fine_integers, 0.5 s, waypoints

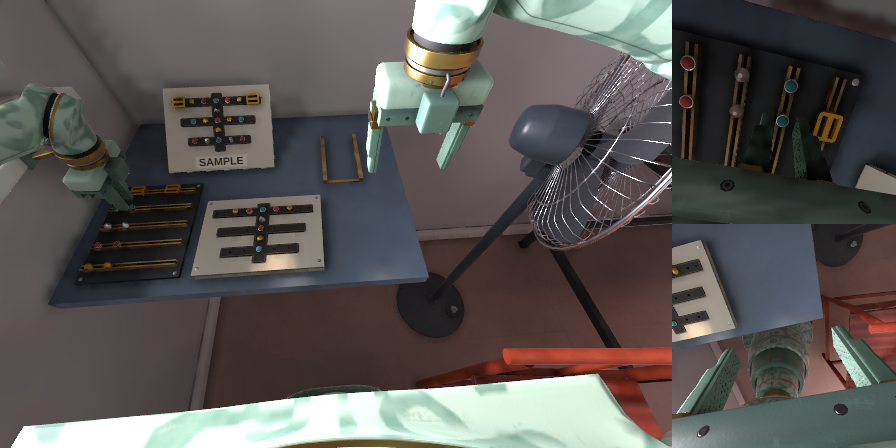R 421 -127 242, 0 0 -100, 0 -100 0, 90. L 555 430 41, 1 12 -99, 100 0 1, 19. Base. Camera 148 -5 505, 55 -4 -83, -8 -100 0
42133,-12726,24222,31395,-10,-38,8981,55511,42977,4089,-21625,-21586,-1417,1923,0,0,0

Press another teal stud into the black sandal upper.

42109,-12745,24226,31395,-9,-40,8981,55505,42966,3210,-21614,-21589,-1471,1923,2,17,3
